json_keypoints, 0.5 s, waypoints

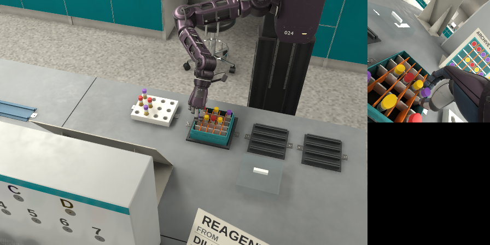R 483 -364 66, 0 -2 -100, 99 -17 0, 27, tips 12 19 105, 20 59 105, 6 60 105, -8 34 52, -18 33 48. Base. Camera 1581 -300 1158, -69 -8 -72, -11 99 -1
{"arm": {"points": [482.9, -361.9, 185.8, 459.7, -360.1, 65.7, 506.3, -368.3, 65.9], "thumb": [12.4, 19.4, 104.7], "index": [20.4, 59.0, 105.3], "middle": [5.6, 59.6, 105.3], "ring": [-8.2, 34.0, 52.4], "little": [-18.1, 33.1, 48.2]}, "base": [0.0, 0.0, 0.000]}

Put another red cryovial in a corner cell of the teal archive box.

{"arm": {"points": [479.7, -371.9, 206.6, 456.7, -369.5, 86.5, 502.9, -378.6, 86.7], "thumb": [12.5, 19.5, 104.7], "index": [20.3, 58.8, 105.3], "middle": [5.6, 59.7, 105.3], "ring": [-8.3, 34.0, 54.7], "little": [-18.0, 33.3, 49.0]}, "base": [0.1, -0.1, 0.000]}
